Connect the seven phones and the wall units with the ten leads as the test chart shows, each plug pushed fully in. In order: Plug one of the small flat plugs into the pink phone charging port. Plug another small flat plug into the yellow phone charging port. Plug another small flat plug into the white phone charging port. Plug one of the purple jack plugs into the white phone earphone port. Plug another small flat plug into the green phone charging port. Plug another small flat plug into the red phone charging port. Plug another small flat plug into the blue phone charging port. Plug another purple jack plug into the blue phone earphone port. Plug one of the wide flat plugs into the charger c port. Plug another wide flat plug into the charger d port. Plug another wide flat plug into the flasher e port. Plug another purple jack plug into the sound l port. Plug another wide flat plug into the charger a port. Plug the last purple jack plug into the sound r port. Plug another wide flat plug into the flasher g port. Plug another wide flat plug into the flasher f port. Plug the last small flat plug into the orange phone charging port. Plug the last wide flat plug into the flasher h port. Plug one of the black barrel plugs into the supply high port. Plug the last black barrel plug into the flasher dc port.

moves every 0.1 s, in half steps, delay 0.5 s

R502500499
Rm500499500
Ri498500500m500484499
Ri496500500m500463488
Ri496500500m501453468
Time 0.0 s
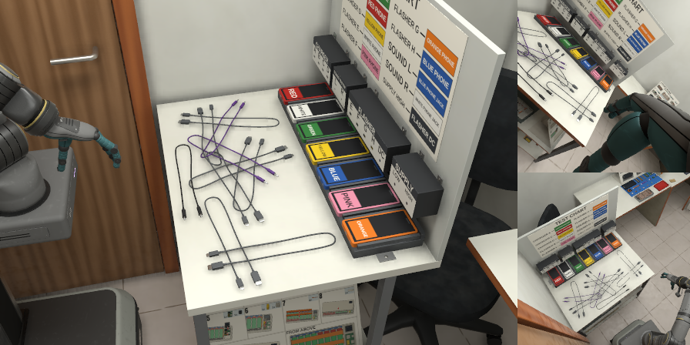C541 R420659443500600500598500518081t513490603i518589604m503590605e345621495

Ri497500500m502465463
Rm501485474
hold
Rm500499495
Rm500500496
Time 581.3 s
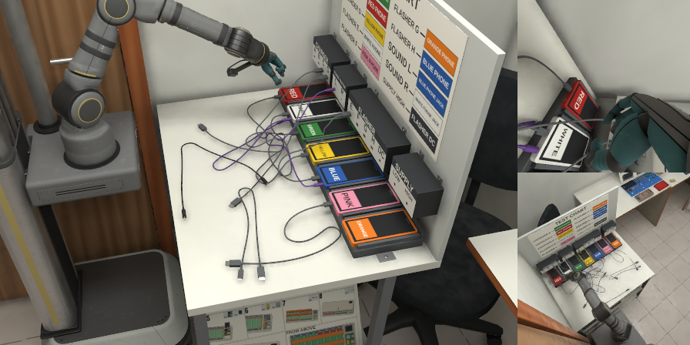C541 R514703590558581488515504599015t514520591i514559592m506537562e415632560

R414516487497404508500
R411516481501404508500
R409520476507406512500
R408522472513406514500
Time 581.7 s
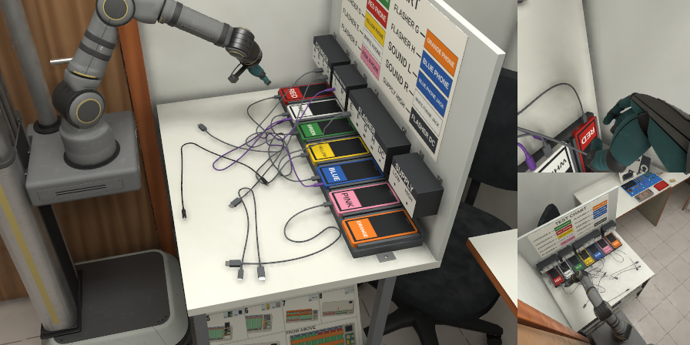C541 R502705591559580508461519590015t514520591i514559592m506537562e415631557

R407526466519408518500
R407532461524408520500
R408548457528412525500
R414566456532418528500
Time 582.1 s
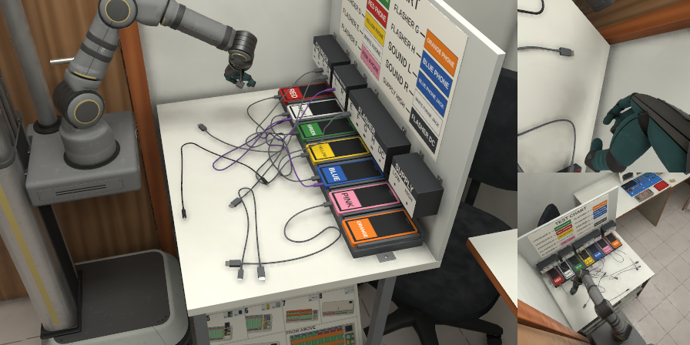C541 R487708590544582536418521553015t514520591i514559592m506537562e417632555

R436586469523444523500
R464594483
R487570495504490505500
R495536498
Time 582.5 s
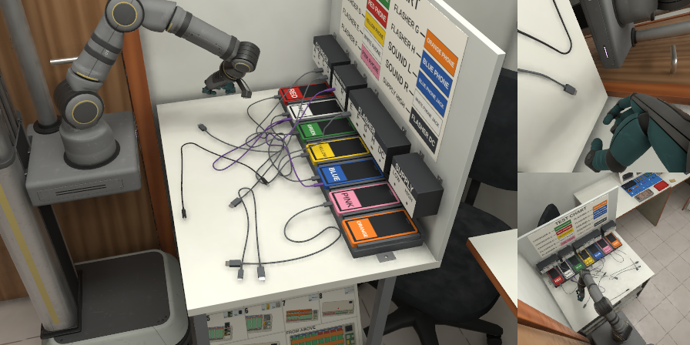C541 R469712585509580559401510502015t514520591i514559592m506537562e421634555

hold
hold
R502500499
hold
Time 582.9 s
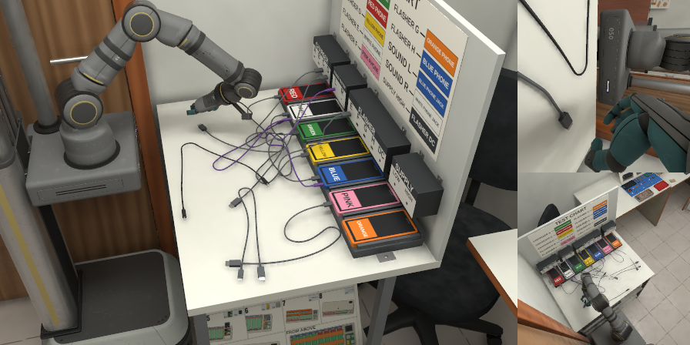C541 R456727580475569568406500465015t514520591i514559592m506537562e431644557

R501504502
R500514504500494500500
R501524508500490500500
R501532506500490500500
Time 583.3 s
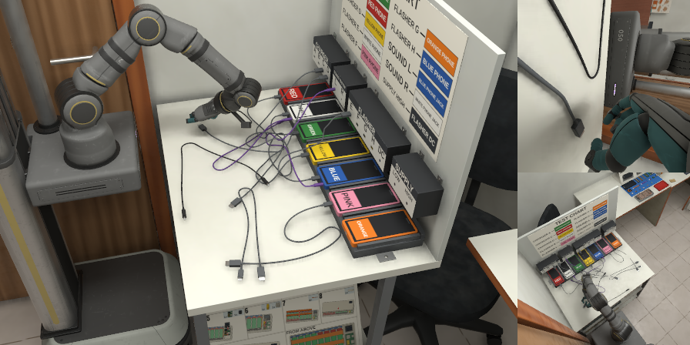C541 R455730580474569568407500464015t514520591i514559592m506537562e432644558

R502534504
R501530502500496500500
R500522500
R500516500
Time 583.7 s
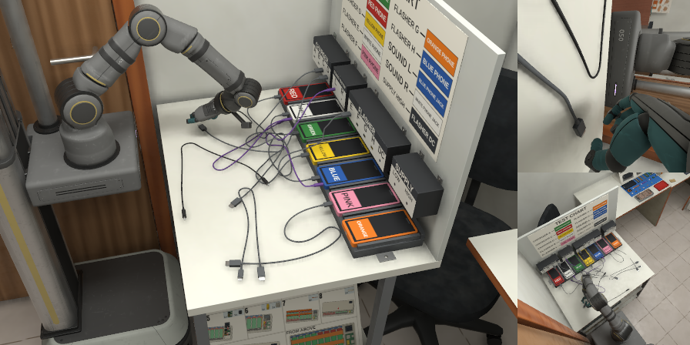C541 R455730580474569567407500464015t514520591i514559592m506537562e432645558

R500512500
hold
hold
hold
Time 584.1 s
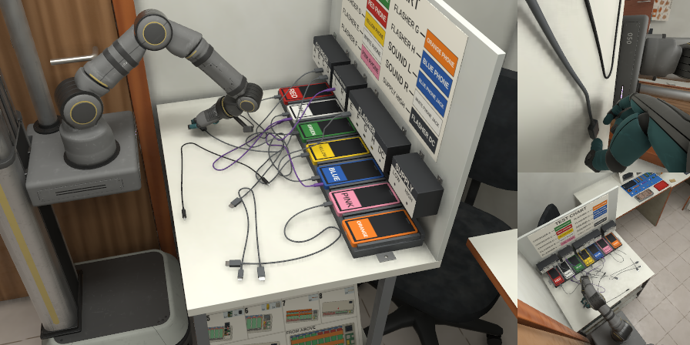C541 R455736581471569566409500459015t514520591i514559592m506537562e434649560

Rt501503500i500497500
Rt501505500i500495500
hold
Ri501495500
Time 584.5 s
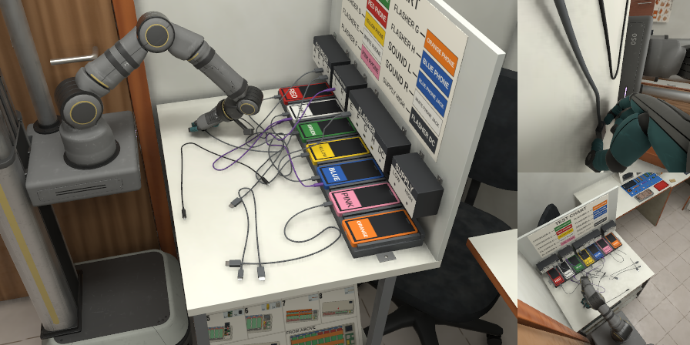C541 R455738581470569566409500459015t514520590i514559592m506537562e435650560

Ri501495500
Ri501495500
Rt501502500i501495500
Rt501503500i501495500
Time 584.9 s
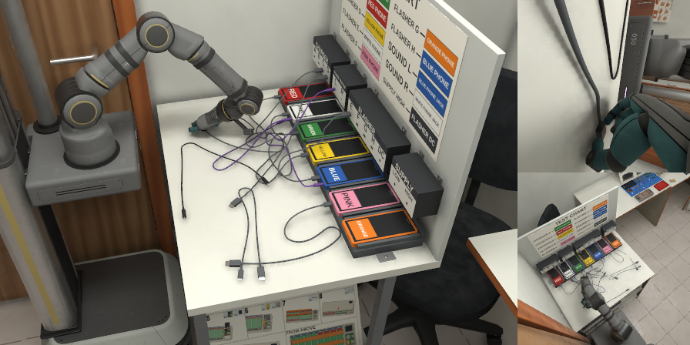C541 R455738581470569566409500459011t514523590i514557592m506537562e435650560

R502504499t500498500i500499500
Rt501504498i501494497m500500499
Rt501511494i502488493m500500497
Rt502516492i503485491
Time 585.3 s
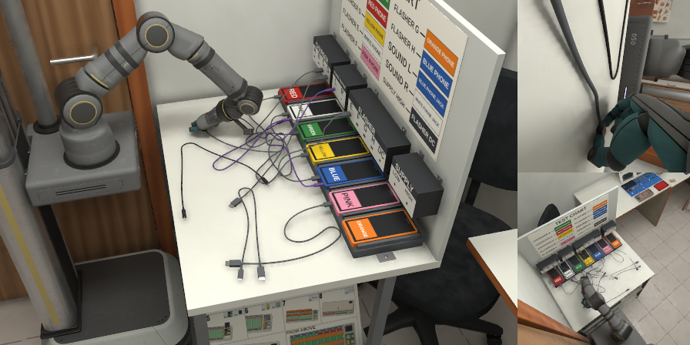C541 R455738581470569566409500459007t514525590i515553592m506537562e435650560

Rt502514493m500500497
Rt502515493i503484491m500500497
hold
R501498497m500500497
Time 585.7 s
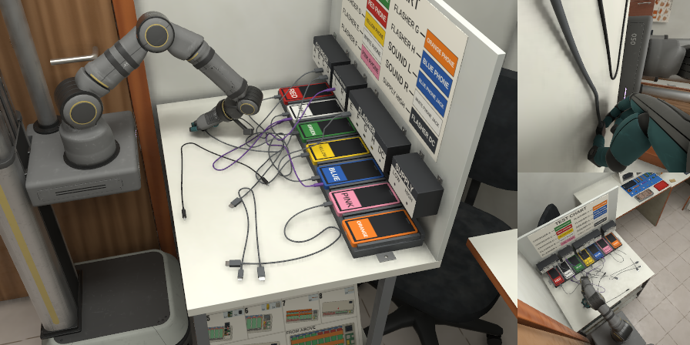C541 R455738581470569566409500459007t514526590i515552591m506537562e435650560

R502492499
R502482499
R500470500t501513494i502486492m500500498
R499456498t500508496i500490494m500500498
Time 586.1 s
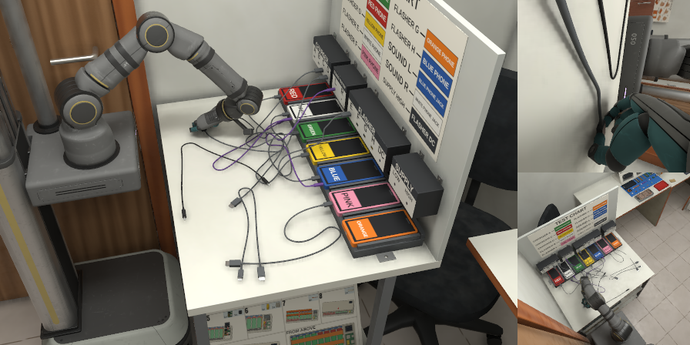C541 R455738581470569566409500459005t515527589i516552591m506537558e435650560

R499450498t500505497i501493496
R502460499m500501499
hold
Rt500506498
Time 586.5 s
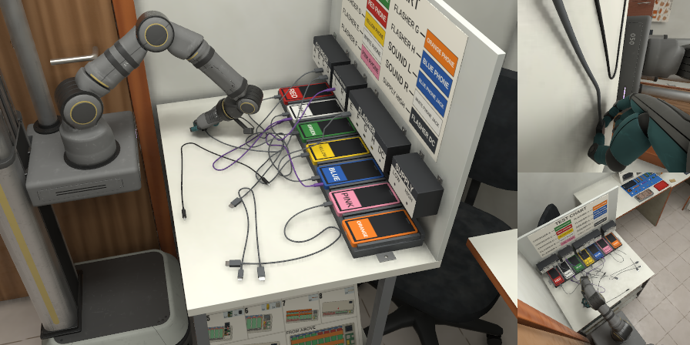C541 R455737581470569566409500459004t515527590i516551592m506537555e435650560

R499498498
hold
hold
R492500508
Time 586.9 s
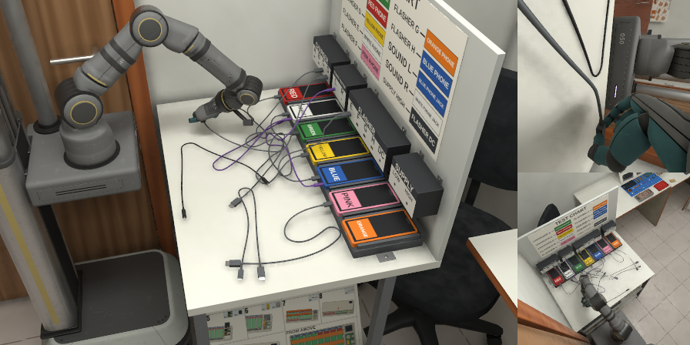C541 R455729581470569566409500459005t515527590i515551592m506537553e432645559

R485498520500502500500
R475498533
R469496539
R464496544500502500500
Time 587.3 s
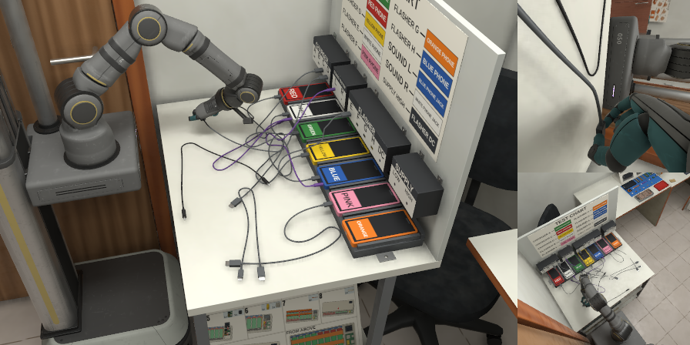C541 R455729581470569566409500459006t515526590i515551591m506538553e432645559

R464496544
R465496545
R465496545500502500500
R463496546
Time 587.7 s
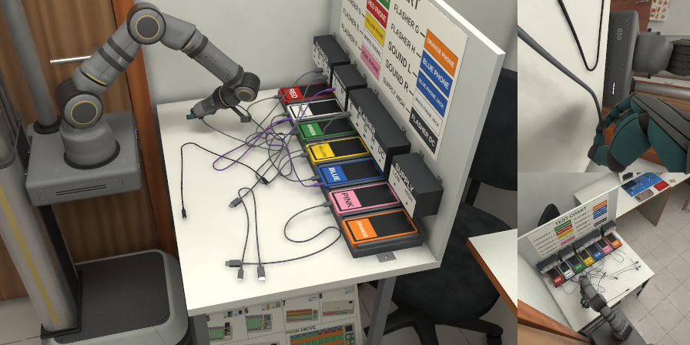C541 R452728585471569566409500460006t515526590i515551591m506538553e429643560

R464496544
R470496537500502500500
R478498529
R486498517
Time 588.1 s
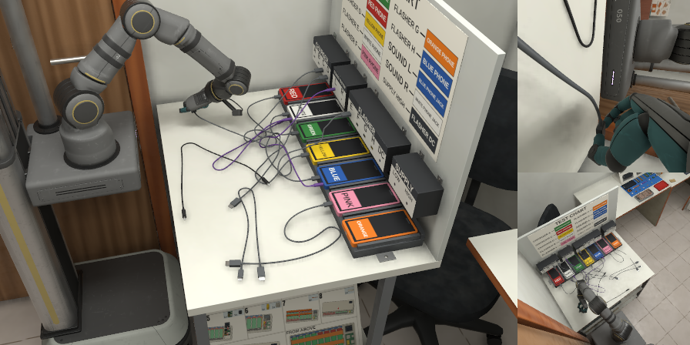C541 R447728592471569566408500460006t515526590i515551591m506538553e427641561

hold
hold
hold
hold
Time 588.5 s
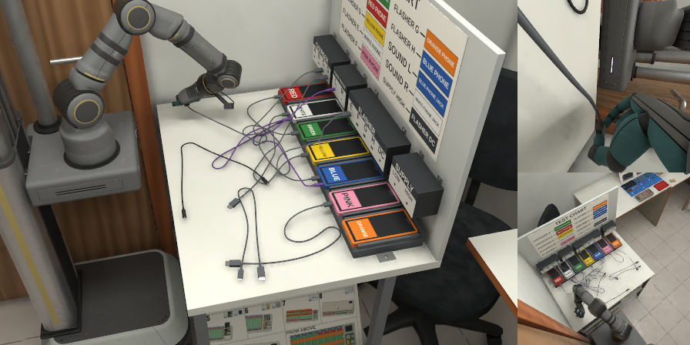C541 R441728600472569566408500461006t515526590i515551591m506538553e423639563

R512488502501510502500
R527476506501520502500
R543464510501534502500
R556458513501542502500
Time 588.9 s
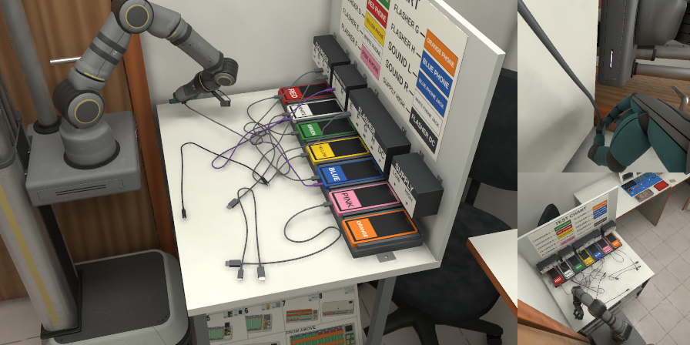C541 R439727602472570566408500462006t515526590i515551591m506538553e422639564

R565458515503546501500
R571460518503548501500
R574462520503548501500
R577464521503548501500
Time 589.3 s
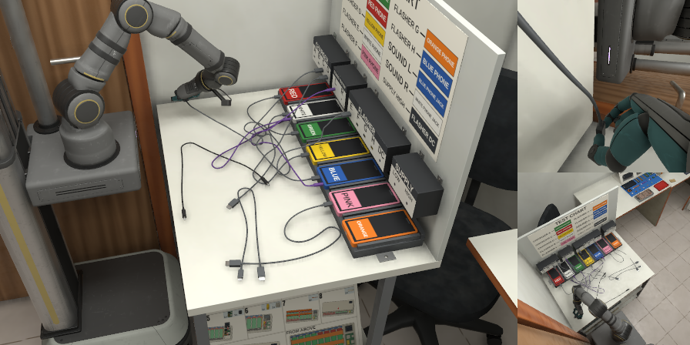C541 R443724603479569569404499471006t515526590i515551591m506538553e422638562

R579470523503548501500t500508497i502491495
R582472524503550501500t500509496i502490494
R582476524503550501500t501511495i503488493
R584478523503550501500t501513494i503487492
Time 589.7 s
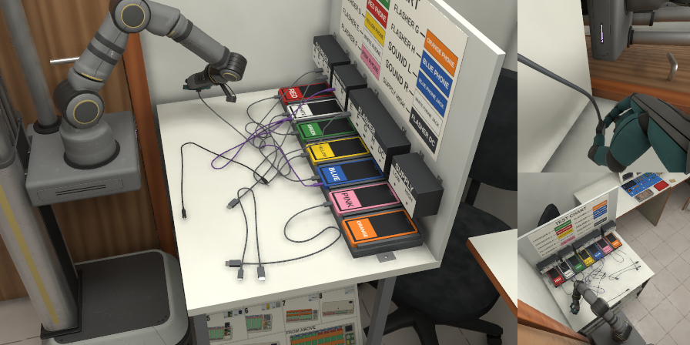C541 R454718606496569573400499495006t515526590i515551591m506538553e422637560

R585482525504548500500t501514493i501486491
R587484526504548500500t502515493i499486491e507510510
R587486526504548498500
R585488526502550499500
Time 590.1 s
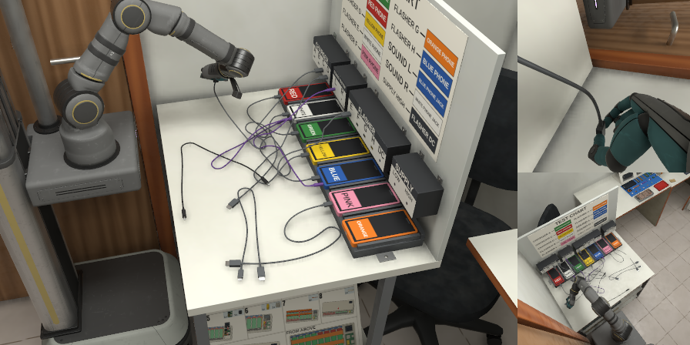C541 R468713610516568572403498524005t514527590i515551591m506538553e423637558

R585490526502550499500
R585492526504550498500
R585494526504548498500
R584496527504548498500
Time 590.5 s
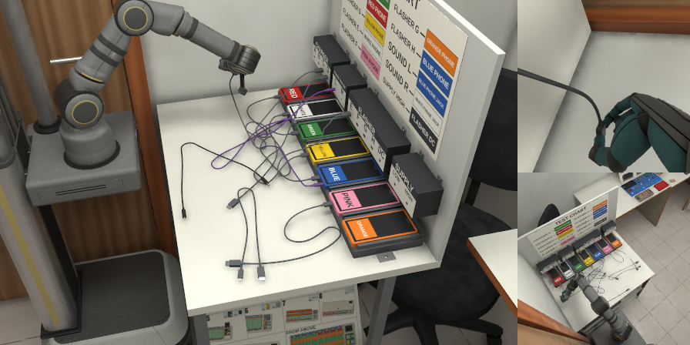C541 R484710614536567565414497551005t514527590i516551591m506538553e424638558

R581498526502548499500
R579498527501550497500
R578498525501550497500
R576498524503548497500
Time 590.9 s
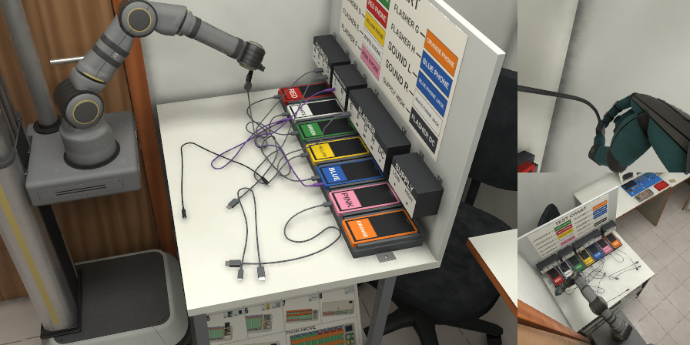C541 R501708619555566551435496576005t514527590i516551592m506538553e426641561

R577500523503540497500
R577500523501530497500
R571500519
R556500515
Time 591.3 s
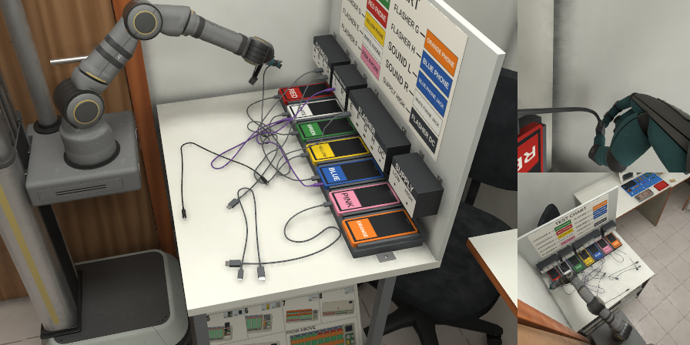C541 R514708623566566536456495590005t514527590i516551592m506538553e428644564

R534500509
hold
R504498500
Rt503513493i502487491
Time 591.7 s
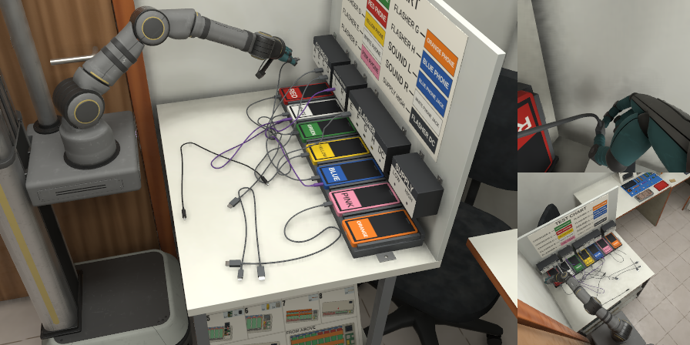C541 R528708626573565521477494597005t514527590i516551592m506538553e431650568

Rt502509496i500491495
Rt502506497i501494496
hold
hold
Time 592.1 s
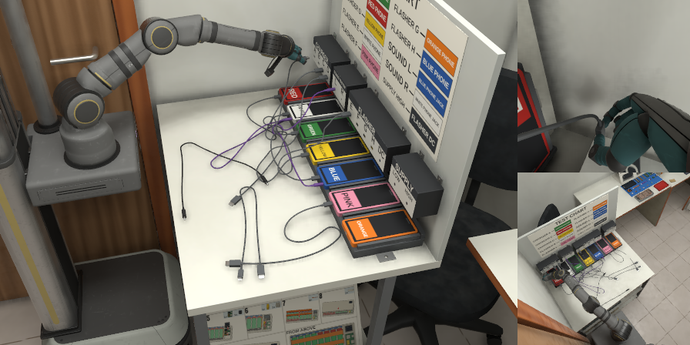C541 R534708628574565520479495598005t514527590i516551592m506538553e435657569

Ri501494497
R503498501501502502500
R510498502501502506500
R517496504501502508500
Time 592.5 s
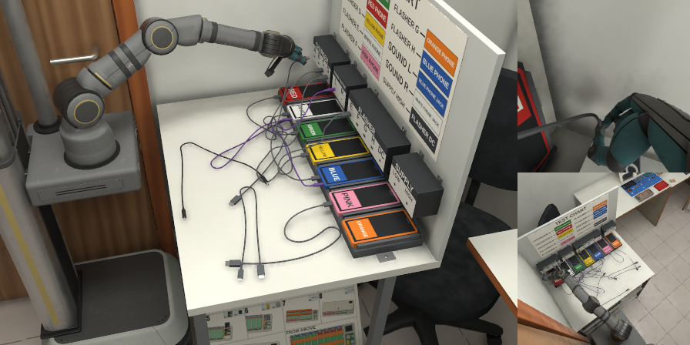C541 R534708628574564520479495598006t515526590i515551591m506538553e435657569

R521496504500502511500t500507497
R519498503500502511500t501509496i502492496
Rt501511495i502490495
Rt501513494i502489494
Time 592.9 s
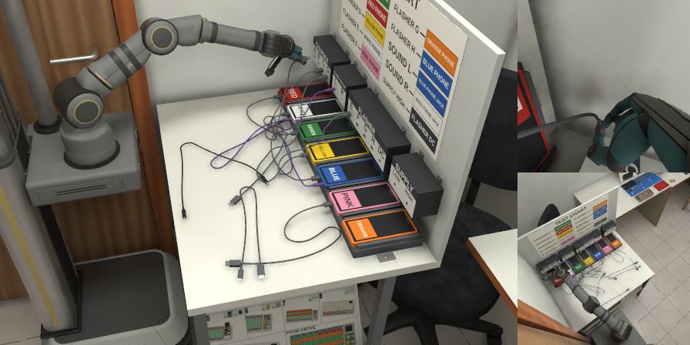C541 R534708628574565520479494598006t515526590i515550591m506538553e435657569

Rt501514493i502487492
Rt501511495i502490494
Rt501507497i501494497m500500499
R500498500
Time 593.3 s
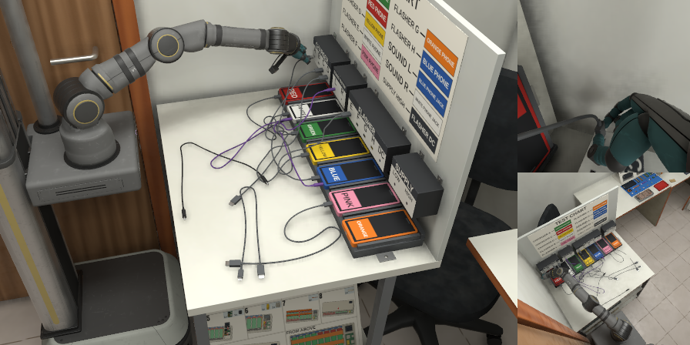C541 R537708629570569519481493598006t515526590i516550591m506538553e438664569

hold
hold
hold
R500498500497500499500
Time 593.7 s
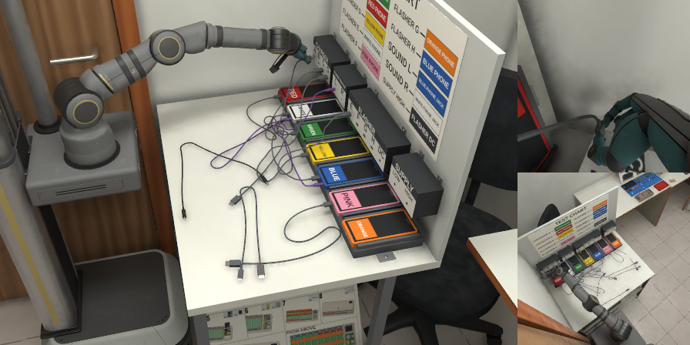C541 R537708629569570519481493598006t515526590i517550591m506538553e439665569

R500500500497500497500
R503500501
hold
R504498500
R505498502
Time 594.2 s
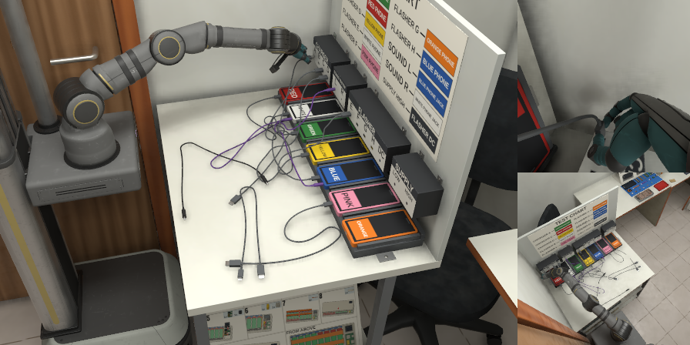C541 R537708629569570519481493598006t515526590i516551591m506538552e439665569

R507498501
R504498500498502501500i501493496m500500501
R506496498490502498500i500494497
R506496499485500496500t501508497i501492496
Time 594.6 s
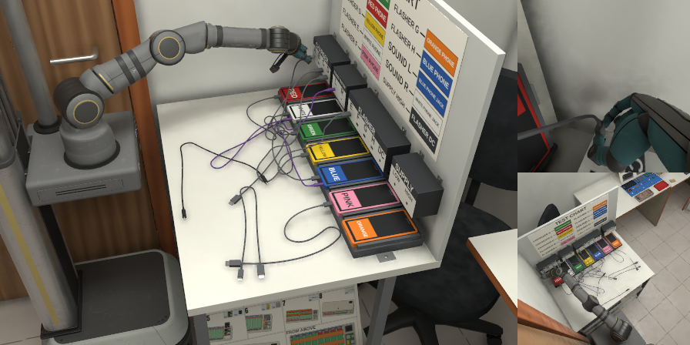C541 R538708629570569518480495598006t515526590i516551591m506538552e439666569

R506498499481500495500t500510496i501491495
R506500499483500496500t500512495i502489494
R504500498496502500500t500514493i502488493
R505500496510502502500t501515492i503487492
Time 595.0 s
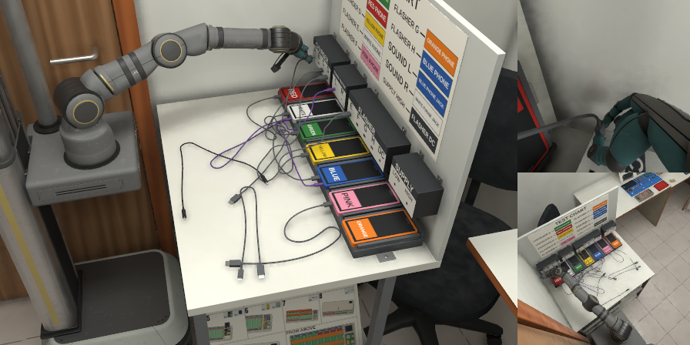C541 R539708629570569517481495598006t515526590i516550591m506538552e440668569

R505500496524500505500t501516492i503486492
R507500495528500505500
R507500495529500507500
R507500495524502505500
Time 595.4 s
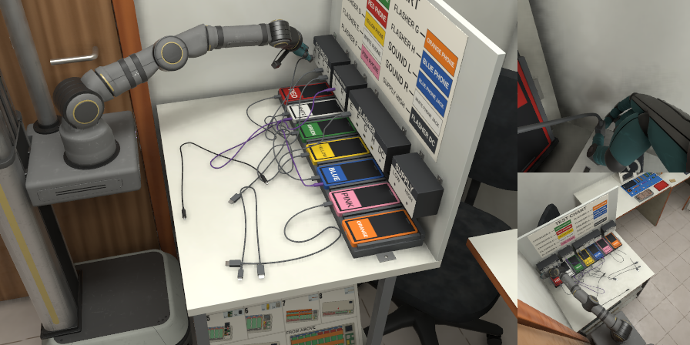C541 R539707629572569511480505598006t516526590i515551591m506538553e441671569

R507500495509502501500
R507500497496502495500
R507500497486500493500
R508500499484500494500
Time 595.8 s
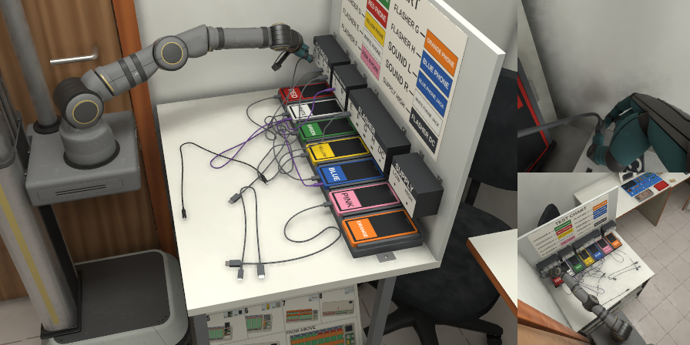C541 R539707630570569518480495598006t516526590i515551591m506538553e441670568

hold
hold
hold
hold
